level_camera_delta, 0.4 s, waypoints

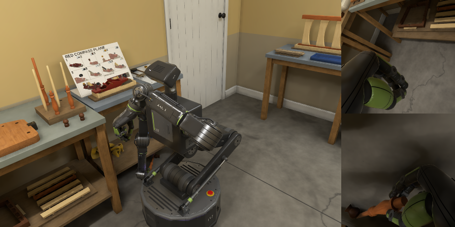R -268 1392 1606, 8 14 99, -2 99 -13, 16, tips 16 26 124, 25 57 125, 6 57 125, -10 43 56, -22 41 51. L -226 592 900, 6 99 -9, 100 -5 5, 0, tips 16 -41 123, 24 -50 125, 6 -49 125, -10 -41 60, -22 -40 55. Base. Camera 1443, -3 48 88, 100 7 0

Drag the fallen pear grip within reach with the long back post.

R512499497500512500485t503527491i496486494m500488494r501500500l500500500 L500500500500500500500t501499499i499502499m500501499r500500500l500500500 B500500500
